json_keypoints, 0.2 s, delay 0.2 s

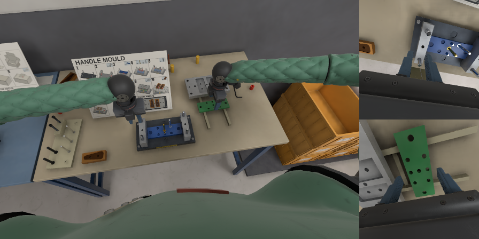R 633 -269 910, 1 0 -100, -100 -4 -1, 74. L 523 117 1008, 0 0 -100, 0 -100 0, 26. Base. Head -9 60. Camera 130 -11 1656, 49 -8 -87, -15 -99 0
{"right": {"points": [632.1, -269.4, 1030.2, 679.7, -267.3, 910.5, 585.9, -270.9, 910.0]}, "left": {"points": [522.5, 117.0, 1127.6, 522.8, 93.6, 1007.6, 522.9, 140.0, 1007.5]}, "base": [0.0, 0.0, 0.000], "head": [-0.154, 1.041]}

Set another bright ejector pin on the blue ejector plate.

{"right": {"points": [632.1, -269.6, 1029.9, 679.7, -267.6, 910.1, 585.8, -271.2, 909.6]}, "left": {"points": [512.3, 222.5, 1127.4, 512.3, 199.6, 1007.3, 512.5, 246.0, 1007.4]}, "head": [-0.153, 1.040]}
